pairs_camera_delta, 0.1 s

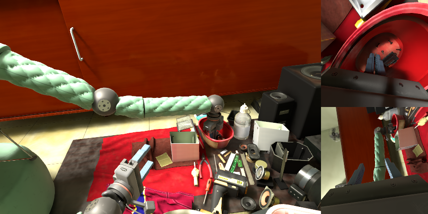R -40 154 630, 46 -50 73, 10 85 52, 60. L 276 162 1072, 10 85 52, 73 -42 54, 5. Camera 749, -10 -85 -52

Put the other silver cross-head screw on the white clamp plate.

R: position x=+0 y=+0 z=+0 | L: position x=+0 y=+0 z=+0 grip=+1
